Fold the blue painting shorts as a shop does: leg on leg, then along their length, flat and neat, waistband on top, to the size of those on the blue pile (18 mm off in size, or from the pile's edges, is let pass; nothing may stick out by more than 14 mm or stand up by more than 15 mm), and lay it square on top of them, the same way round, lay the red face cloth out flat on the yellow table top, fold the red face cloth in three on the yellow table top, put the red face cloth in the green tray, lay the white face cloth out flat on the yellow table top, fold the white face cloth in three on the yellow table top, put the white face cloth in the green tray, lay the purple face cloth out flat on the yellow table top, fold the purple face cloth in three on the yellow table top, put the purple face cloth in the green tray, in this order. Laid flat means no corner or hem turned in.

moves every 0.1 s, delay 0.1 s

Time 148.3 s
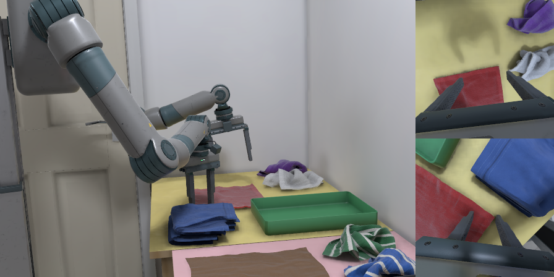C510 R490622628500600500416500446061e463563548 L521602691515599501598485510120e428557690

R520470505501515497516
R528474508500516496500
R532478508501517496512
R535482508501516496500
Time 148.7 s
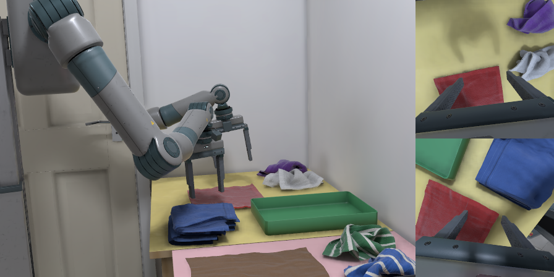C510 R496612629504600501409504460093e466562550 L521602691515599501598485510120e428557690

R538485507501516496510
R542488507501515497500
R544490507501514498504
R541493506501512499500
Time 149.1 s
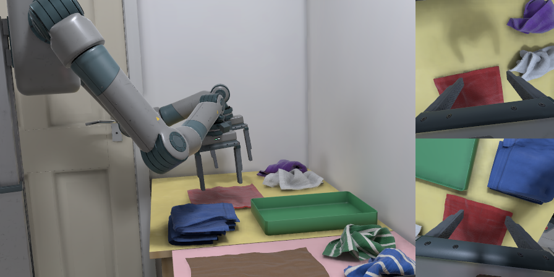C510 R509607631508600500403508478115e470559555 L521602691515599501598485510120e428557690

R534495505501509499500
R521497502
hold
R502499500501501499500
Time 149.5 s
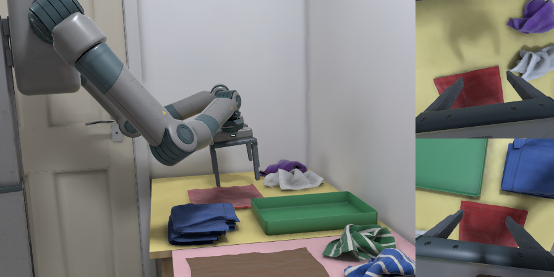C510 R522605633509600500401509489119e475555560 L521602691515599501598485510120e428557690

hold
hold
R499499500
hold
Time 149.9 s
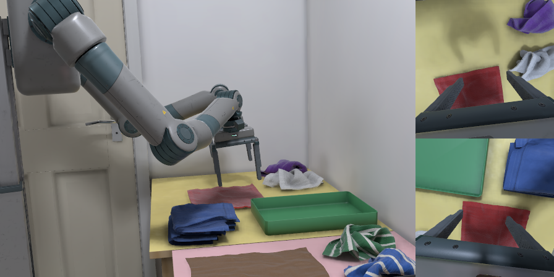C510 R523605633509600501401509490119e475555560 L521602691515599501598485510120e428557690

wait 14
R506500501499500500491 L503501499500500500490
R513501502499500501473 L508503499500500501472
R522503503 L515506498
R528506504500499502481 L520510498500500502481
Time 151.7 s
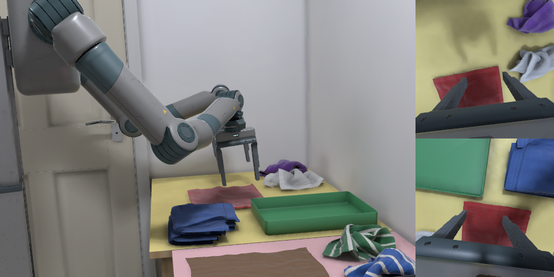C510 R524605633509600500401509490092e476554561 L522603691515599501598485510092e429556690

R530509504500499502500 L521513497500499502500
R529512503500499502482 L520515497500499503482
R526514503500499502500 L518517497
R523515503500499502488 L516518499500499502488
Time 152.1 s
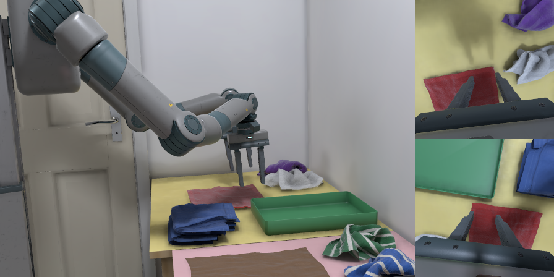C510 R534608634506600500401506489055e480550565 L529607690512599501599488510055e436551688

R519517502 L514520499500499502500
R516519502500500502495 L512521499500499502495
R512523501500500502500 L511524499
R510525501500500502500 L509526499500500501500
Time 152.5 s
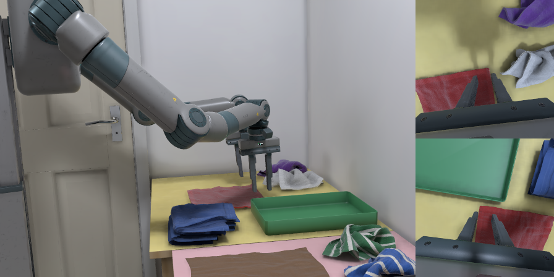C510 R542614635503600500401503488038e483546570 L535614689508600501599491511038e443545686

R507524500 L507524499
R504520500500500501500 L503519500
R501512500 L501511500500500500500
R499505500500500500497 L499504500500500500497
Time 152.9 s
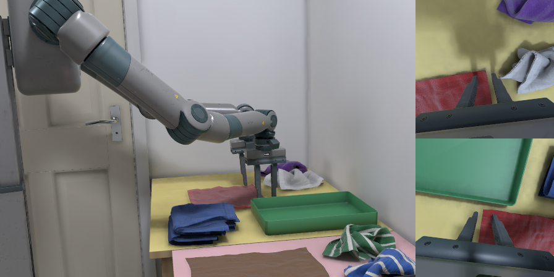C510 R545623635501600500401501488038e484544575 L538623689507600501599493511038e449539684

hold
hold
hold
hold
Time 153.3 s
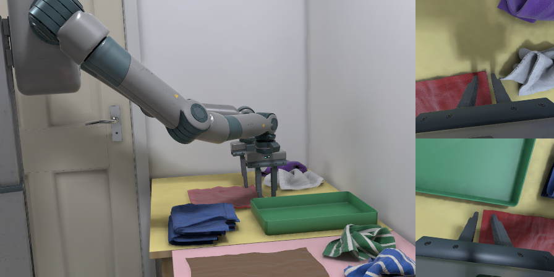C510 R545625636500600500401500488035e484544576 L538625689507600501599493511035e450538683

hold
hold
hold
L497497500
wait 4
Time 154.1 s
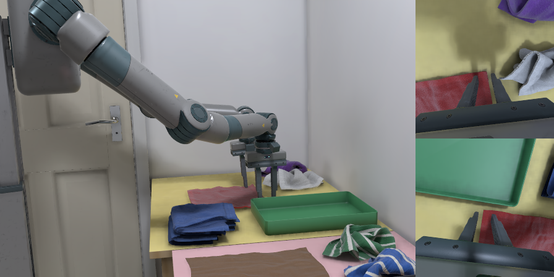C510 R545625635500600500401500488035e484544576 L538624689507600501599493511035e449539684

L498499499
R499500500 L498500499
R499501500 L499501499
R499501500 L499502500
R499501500 L499502500
R499502499 L498503500
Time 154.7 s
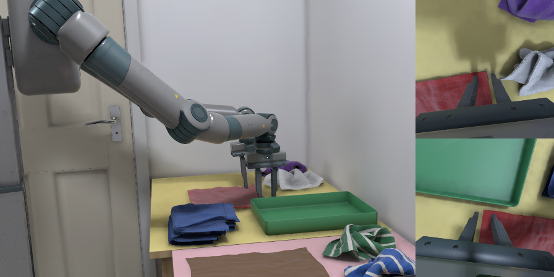C510 R545625636500600500401500488035e484544576 L538625689507600501599493511035e449538683

L498503500
hold
R499501500 L498502500
L498501500
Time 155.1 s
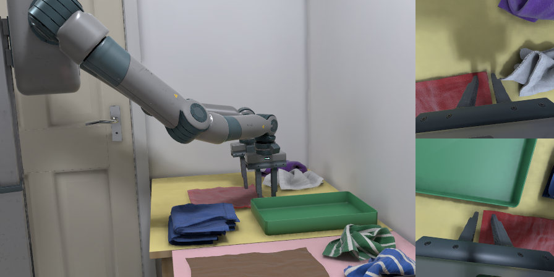C510 R545626635501600500401500488035e484544577 L538625689507600501599493511035e450537683

R499501500
R499501500
R499501500500500500495 L497502500500500499495
R498501500 L496502500
R497501500500500500493 L495502500500500499490
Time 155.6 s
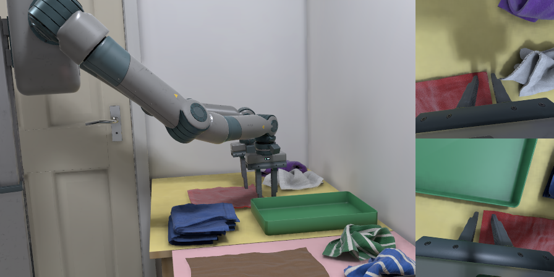C510 R545626635500600500401500488032e484544577 L538625689507600501599493511035e450537683

R496501499 L495501500
R495500499500500500493 L495501499500500500494
R495501499 L494502499
R495501499500500500496 L494502499500500500495
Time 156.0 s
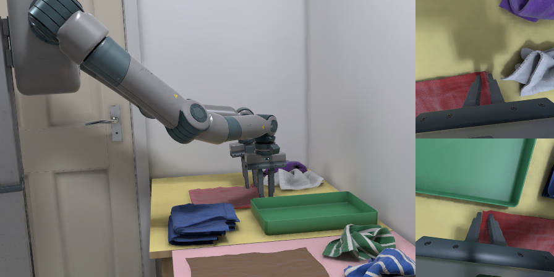C510 R544626635500600500401500488018e484544577 L537625689507600501599493511019e449540683

R495501499
R495501499500500500494 L494502500500500500495
R495501499 L494502500
R495502499500500500497 L494502500500500500497
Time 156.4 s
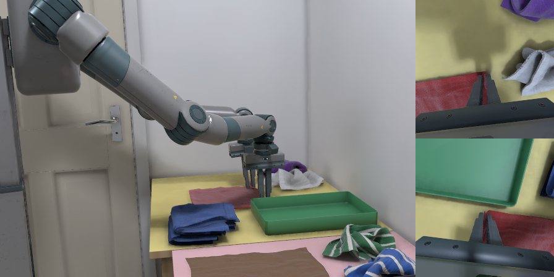C510 R543626635500600500401500488008e483545576 L536625689507600501599493511010e447541684

R495502499 L493502500
R494502499
R494502498 L493502500
hold
